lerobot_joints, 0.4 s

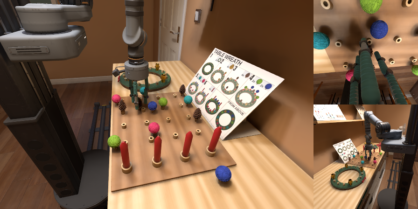R joints -54 96 59 123 0 -3 -81, 369 -68 57, 0 0 -100, 65 -76 0, 56. Torso joints 890. Base. Camera 309 -669 457, 20 80 -56, 97 -23 3
{"j1.pos": -53.7, "j2.pos": 95.7, "j3.pos": 58.8, "j4.pos": 123.5, "j5.pos": 0.2, "j6.pos": -2.8, "j7.pos": -81.2, "grip.pos": 44, "t1.pos": 890.3, "forward.pos": 0.0, "left.pos": 0.0, "turn_left.pos": 0.0}

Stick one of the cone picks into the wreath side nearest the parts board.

{"j1.pos": -53.7, "j2.pos": 95.7, "j3.pos": 59.2, "j4.pos": 123.3, "j5.pos": 0.3, "j6.pos": -3.2, "j7.pos": -81.1, "grip.pos": 27, "t1.pos": 890.3, "forward.pos": 0.0, "left.pos": -0.2, "turn_left.pos": 0.0}
